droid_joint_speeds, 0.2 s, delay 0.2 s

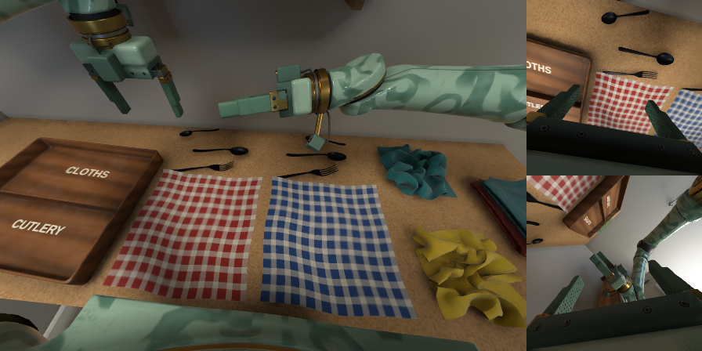R joints 111 33 -101 107 -5 29 -70, 458 83 1072, -14 98 -14, -88 -6 47, 110. L joints 120 54 -88 104 150 -129 98, 495 279 1030, 0 0 -100, 0 -100 0, 110. Torso joints 228. Base. Head 6 54. Camera 187 7 1251, 58 6 -81, 10 -100 0

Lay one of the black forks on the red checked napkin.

[-0.19, -0.07, 0.06, -0.09, 1.17, -1.05, 1.25, 0.00, 0.00, 0.00, 0.00, -0.01, 0.00, 0.00, 0.00, 0.00, -0.001, 0.000, 0.000, 0.00, 0.00, 0.00]
